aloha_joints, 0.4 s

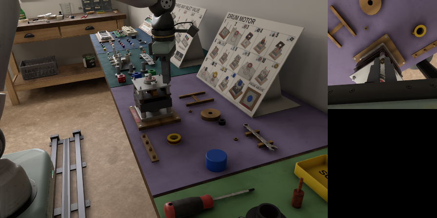R joints -53 27 -43 93 20 67 -145, 525 184 142, 0 0 -100, -50 -87 0, 9. Torso joints 458. Camera 300 -566 442, 24 86 -46, 95 -30 -7
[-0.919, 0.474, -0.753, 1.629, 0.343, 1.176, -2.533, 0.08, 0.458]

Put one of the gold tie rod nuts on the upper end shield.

[-0.931, 0.483, -0.770, 1.635, 0.357, 1.169, -2.435, 0.00, 0.458]
